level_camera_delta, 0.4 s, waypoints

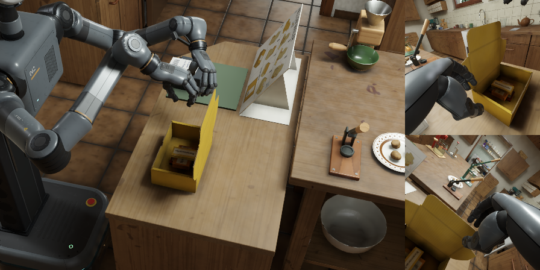R -15 1036 1163, 24 97 -6, 96 -24 -13, 30, tips 17 23 124, 26 70 125, 6 70 125, -15 70 121. L 24 1200 1388, -26 84 -48, -69 18 70, 40, tips 17 -19 124, 26 -75 124, 6 -75 124, -15 -76 121. Base. Camera 2179, 3 72 70, 100 -4 0

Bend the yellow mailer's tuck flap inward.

R541505523501511497501t500500500i500500500m500501499r500500500 L544477515487465520501t500500500i500499500m500500500r500500500 B500500500
